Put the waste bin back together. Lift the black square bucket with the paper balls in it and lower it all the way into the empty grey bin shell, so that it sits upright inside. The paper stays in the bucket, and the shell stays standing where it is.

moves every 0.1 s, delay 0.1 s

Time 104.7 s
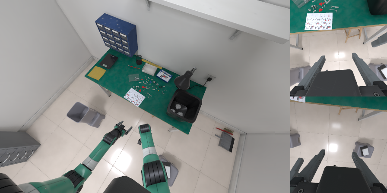C569 R494717258500600500587500451080e503613216 L456716271524588542587500451080e417627202

hold
B500499496
B501497484
B501493469
B501490453
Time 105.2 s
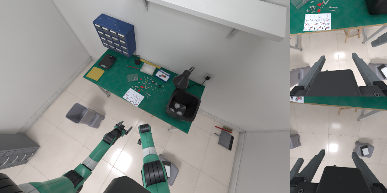C569 R494717258500600500587500451080e503613216 L456716271524588542587500451080e417627201

B501487441
B501485432
B502484428
B503483426
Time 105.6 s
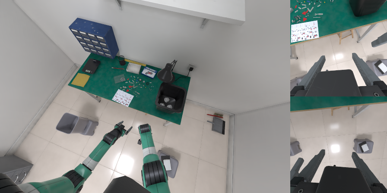C569 R494717258500600500587500451080e502613217 L456716271524588542587500451080e416627201

B503484428
B502486435
B502488445
B502491458
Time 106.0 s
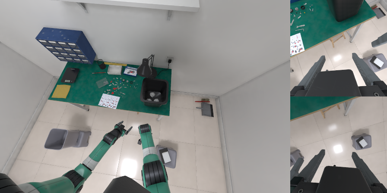C569 R494717258500600500587500451080e502613217 L456716271524588542587500451080e416627201

B501494472
B500497487
B501498490
B503497480
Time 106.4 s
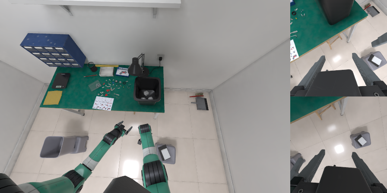C569 R494717258500600500587500451080e503613216 L456716271524588542587500451080e417627202

B506494463
B507491448
B509489437
B509487430
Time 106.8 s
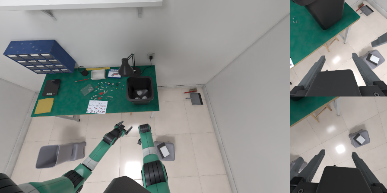C569 R494717258500600500587500451080e502613217 L456716271524588542587500451080e416627201

B510487426
B510487426
B509488430
B508489438
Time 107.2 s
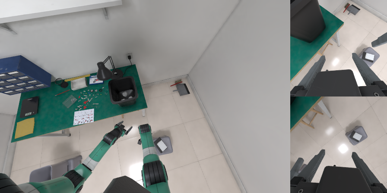C569 R494717258500600500587500451080e502613216 L456716271524588542587500451080e416627200

B507491450
B505493464
B503496479
hold
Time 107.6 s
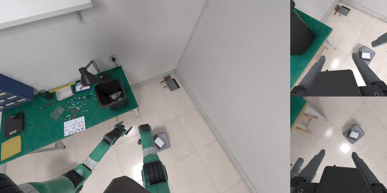C569 R494717258500600500587500451080e503613216 L457716271524588542587500451080e417627201

hold
hold
hold
hold
L495497504501497499500
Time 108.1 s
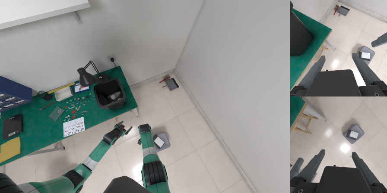C569 R494717258500600500587500451080e503613216 L456716271524588542587500451080e417627202

L489494509502493498500
L480489514504487497500
L473486518505483497500
L468483519506481497500
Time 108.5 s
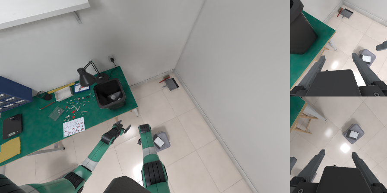C569 R494717258500600500587500451080e503613216 L452714274522586546591499459080e418627200

L465481520507480496500
L463480518508479496500
L460480515508478497500
L459479514508478498500
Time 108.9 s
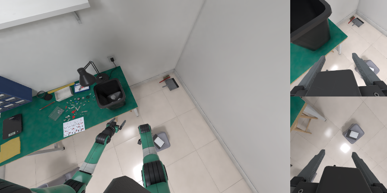C569 R494717258500600500587500451080e503613216 L440708281513581557598496482080e421626195

L457479513507478498500
L454477516507478499500
L451475519505478499500
L448474524504479500500
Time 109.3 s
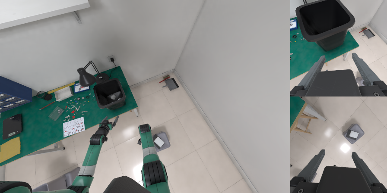C569 R494717258500600500587500451080e503613216 L426700286500576565600494507080e426625191

L446473531502480500500
L447474536501482501500
L449475541500485501500
L453476544500488501500
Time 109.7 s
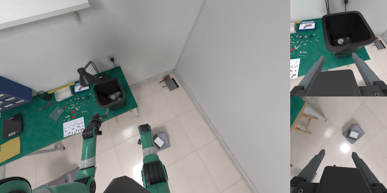C569 R494717258500600500587500451080e503613216 L408691296485574565595493529080e431627197

L456477547500490501500
L461479549500493501500
L466482548499495500500
L474486540500497500500
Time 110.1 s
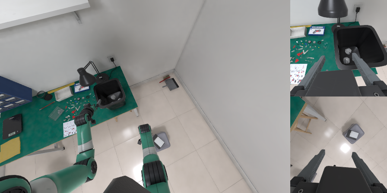C569 R494717258500600500587500451080e503613216 L393684312478574563592494539080e428630214

L483489529500498500500
L491494516
hold
hold
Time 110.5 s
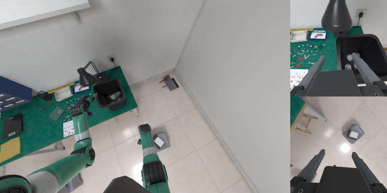C569 R494717258500600500587500451080e503613216 L387680322477574563591494541080e423629226

hold
hold
R500505500e500505500 L500505500e500505500
R500512500e500512500 L500512500e500512500
R500522500e498513508 L500522499e500520500
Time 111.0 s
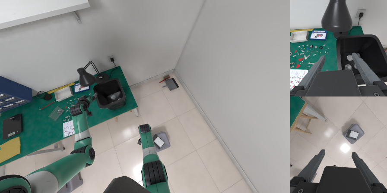C569 R494717258500600500587500451080e503612216 L387680322476574563591494541080e423629227

R500529500e497514512 L500529500e500525500
R500533501e498519509 L500533500e500527500
R500532501e499525504 L500531500e500528500
R500530501e500528500 L500530499e500528500
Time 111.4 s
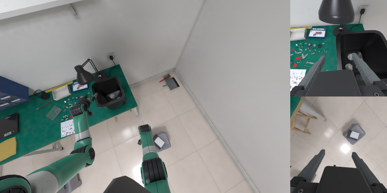C569 R494719258500600501587500451080e503609219 L387682322476574563591494541080e423628227

R500529502e500528500 L500528500e500528500
R500525501e501532496 L500524500e500528500
R500517501e502532488 L500516500e500522500
Re502522489
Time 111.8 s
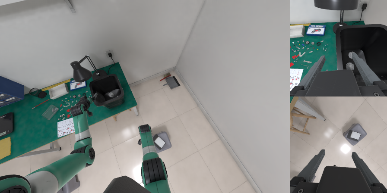C569 R494718258500600500587500451080e503609219 L387681322476574563591494541080e423628227

hold
hold
hold
hold
hold
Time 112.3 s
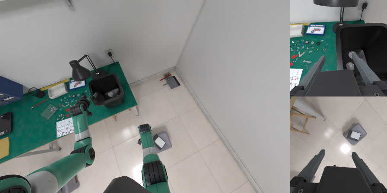C569 R494717258500600500587500451080e503613216 L387680322476574563591494541080e423629227

L499507505499500500495
L497514510498500500489
L495521516497500499500
L494524518497500499493
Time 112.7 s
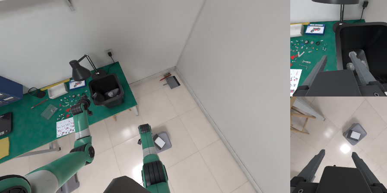C569 R494717258500600500587500451080e503613216 L387683324476575562591494542069e423629228

L493525518497500499500
L493525518497500499496
L494523516497500499500
L495519514498500499500
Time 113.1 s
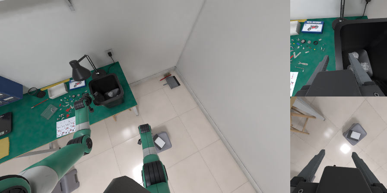C569 R494717258500600500587500451080e503613216 L384692330478578559591495542058e419627238

L497512508
hold
hold
L500500500500500500460
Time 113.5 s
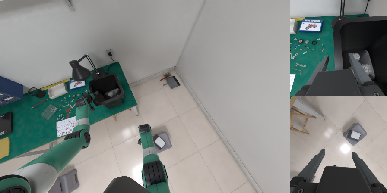C569 R494717258500600500587500451080e503613216 L383696333478578558591495542058e417624244

L500500500500500500460
L500500500500500500460
L500500500500500500460
L500500500500500500471
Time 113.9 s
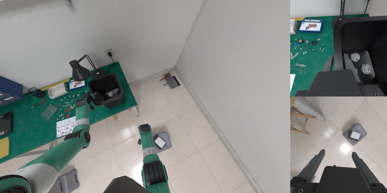C569 R494717258500600500587500451080e503613216 L383696333478578558591495542022e417624244

L500500500
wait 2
L501490498
L503480494499500499500
L508471484
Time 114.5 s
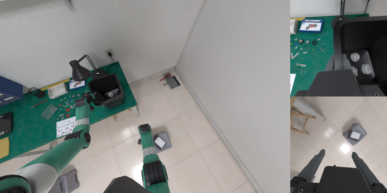C569 R494717258500600500587500451080e503613216 L383694333478579557591495542020e417625244

L512471475
L513480470
L512489473
L507496483
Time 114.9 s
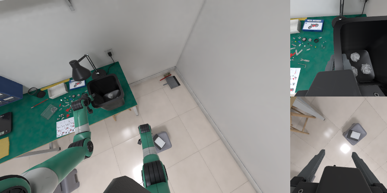C569 R494717258500600500587500451080e503613216 L387686324479579557591495542020e420628234

L504498492
hold
L501499501501501499500
hold
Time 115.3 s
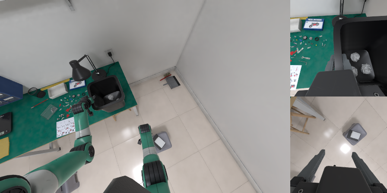C569 R494717258500600500587500451080e503613216 L388685321478579557591495542020e422629229

hold
L500499500
hold
B498501500
L500499500501499498500 B494502500
B490503500
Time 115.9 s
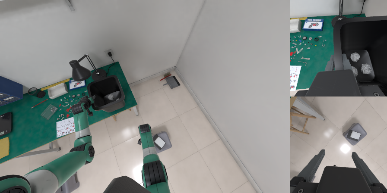C569 R494717258500600500587500451080e503613216 L389685321479579558591495541020e422629229

B486504501
L500500500 B482505501
B477506500
B473507500
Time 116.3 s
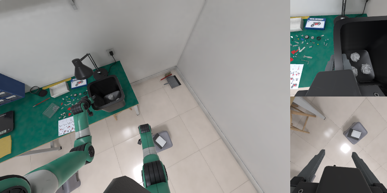C569 R494717258500600500587500451080e503613216 L389685321479579558591493542020e422629229

B469508501
B466509501
B462510501
B459512501
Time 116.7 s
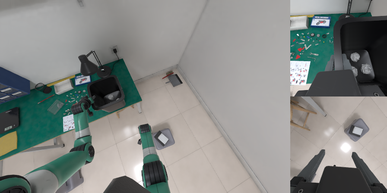C569 R494717258500600500587500451080e503613216 L388685321479579558591493542020e422629229

B455513501
B451513501
B448514501
B445515501
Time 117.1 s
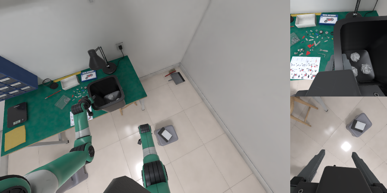C569 R494717258500600500587500451080e503613216 L388685321479579558591493542020e422629229

B443516501
B440516501
B437517501
B435518501
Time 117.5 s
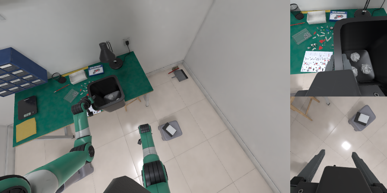C569 R494717258500600500587500451080e503613216 L389685321479579558591493542020e422629229

B433519501
B431519501
B429519502
B428519502
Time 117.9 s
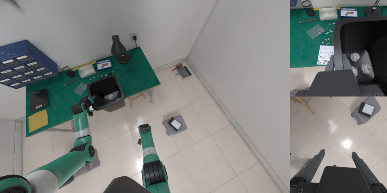C569 R494717258500600500587500451080e503613216 L388685321479579558591493542020e422629229

B427520501
B426521501
B424521502
B424520502
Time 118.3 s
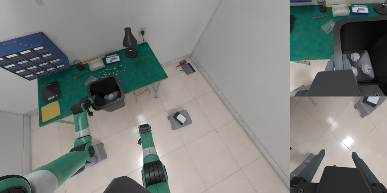C569 R494717258500600500587500451080e503613216 L388685321479579558591493542020e422629229

B424520501
B424521501
B424521502
B424521502
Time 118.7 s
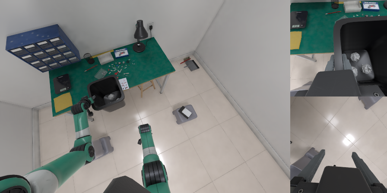C569 R494717258500600500587500451080e503613216 L389685321479579558591493542020e422629229

R500500500 B425520501
B426520501
B427520501
B428520502
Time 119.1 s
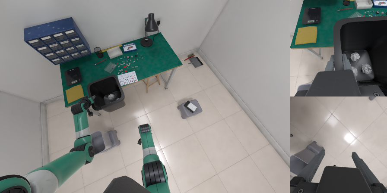C569 R494717258500600500587500451080e503613216 L388685321479579558591493542020e422629229

B430519502
B432519501
B434518501
B436518501
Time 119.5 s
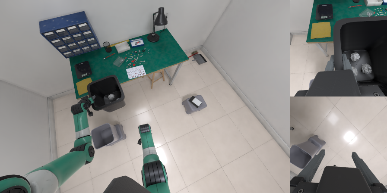C569 R494717258500600500587500451080e503613216 L388685321479579558591493542020e422629229

B438517501
B441516501
B443515501
B446514501
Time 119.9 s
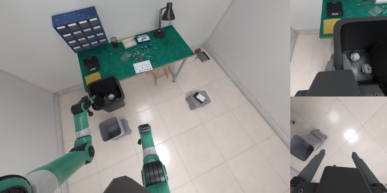C569 R494717258500600500587500451080e503613216 L388685321479579558591494542020e422629229

B450514501
B453513501
B456512501
B460511501
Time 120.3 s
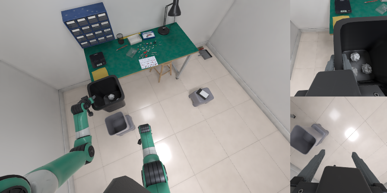C569 R494717258500600500587500451080e503613216 L388685321479579558591493542020e422629229

B464510501
B467509501
B471508501
B475507500
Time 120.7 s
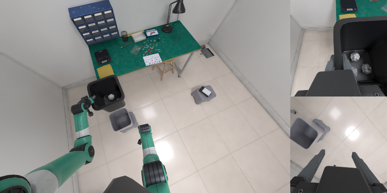C569 R494717258500600500587500451080e503613216 L388685321479579558591493542020e422629229

B480506500
B483504500
B487503501
B492502500
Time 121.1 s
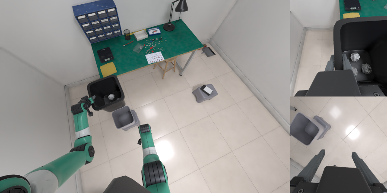C569 R494717258500600500587500451080e503613216 L388685321479579558591494542020e422629229

B496501500
hold
hold
hold
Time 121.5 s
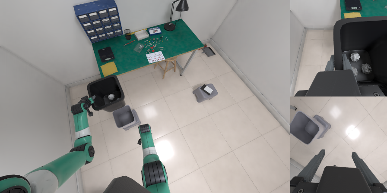C569 R494717258500600500587500451080e503613216 L388685321479579558591493542020e422629229

hold
hold
L502505494
L505511486
L508522475
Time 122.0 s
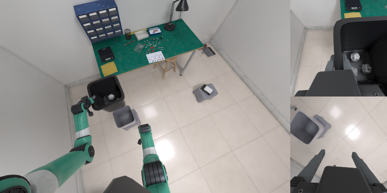C569 R494717258500600500587500451080e503613216 L389686321479579558591493542020e422629229

L510530469501500500500
L511538466
L512542465
L512545467
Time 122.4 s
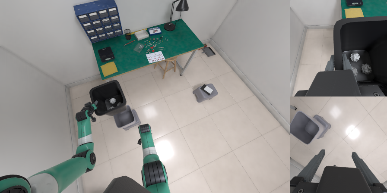C569 R494717258500600500587500451080e503613216 L391695312478578559591494542020e426630221

L510547470
L509547474
L508545478
L506537485
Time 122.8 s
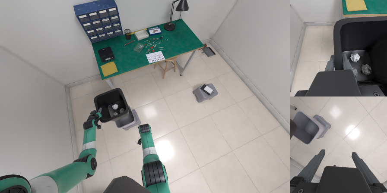C569 R494717258500600500587500451080e503613216 L395711301478578559591494542020e427630217

L504527490
L502514496
L502506498
hold
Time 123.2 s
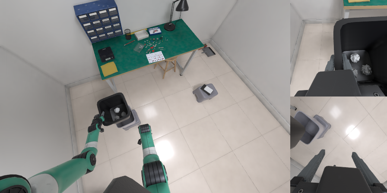C569 R494717258500600500587500451080e503613216 L396722297478578559591494542020e425630221

L502499500501500499500
hold
L501499500
hold
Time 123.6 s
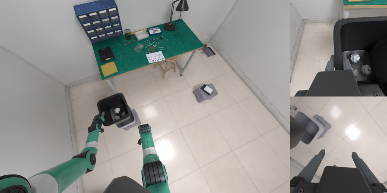C569 R494717258500600500587500451080e503613216 L396722296479578559591494542020e425630221

hold
hold
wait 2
L502500502
L503500502
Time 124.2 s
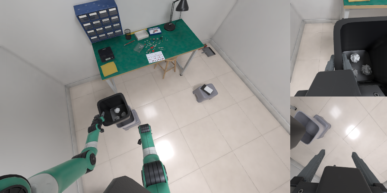C569 R494717258500600500587500451080e503613216 L396722296479578559591494542020e425630221

hold
L503499501
hold
hold
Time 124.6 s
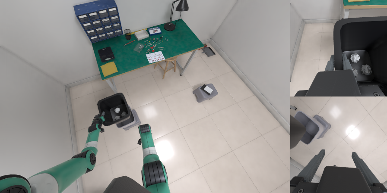C569 R494717258500600500587500451080e503613216 L397722297479578559591493542020e425630221

hold
R500501500 L501500501
R500503500e500503500 L501502501e500503500
R500506500e500507499 L501506501e500507499
R500511500e500513498 L502510500e501511498
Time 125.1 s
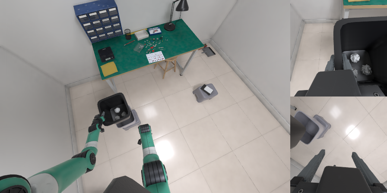C569 R494717258500600500587500451080e503613216 L397723297479578559591493542020e425629222

R500515500e500516500 L502514500e501515498
R500519501e500519500 L502518501e501519498
R500522501e500523500 L501522501e501523499
R500526501e499520506 L501525501e500525501
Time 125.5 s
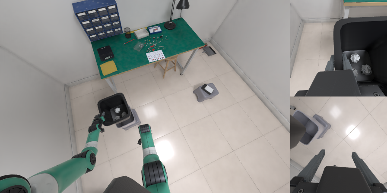C569 R494717258500600500587500451080e503612216 L397723297479578559591494542020e425629221

R500530500e497515513 L501529501e499526503
R500533500e498517511 L501532501e498527506
R499532501e499523506 L502531501e499528504
R499531501e500527501 L502529500e500528501
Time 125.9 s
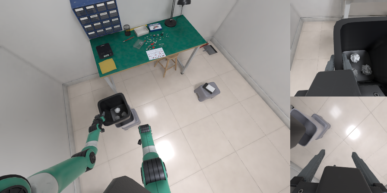C569 R494718258500600500587500451080e503609219 L397724297478578559591494542020e425628223

R499530502e500528500 L502528500e500528500
R500530501e500529499 L501529500e500528501
R500530501e500528499 L501528501e500528500
R500529501e500528500 L501527501e500528499
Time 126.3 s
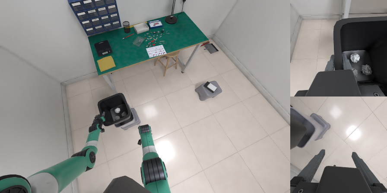C569 R494719258500600501587501451080e502609219 L396724297478578559591494542020e425628223

R500529502e500528500 L502527501e501528499
R500529502e500528500 L502527500e501528499
R500529501e500528500 L502528500e500528500
R500530501e500528500 L502528501e500528500
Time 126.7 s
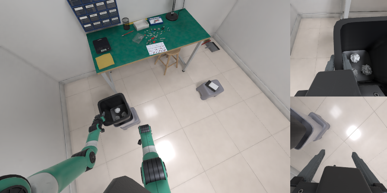C569 R494718258500600501587500451080e503609219 L397724297479578559591494542020e425628223

R499530501e500529499 L501528501e500528501
R500531501e500529499 L501528501e500528501
R500531501e500529499 L502529500e500528501
R500529501e500528500 L502528500e500528499
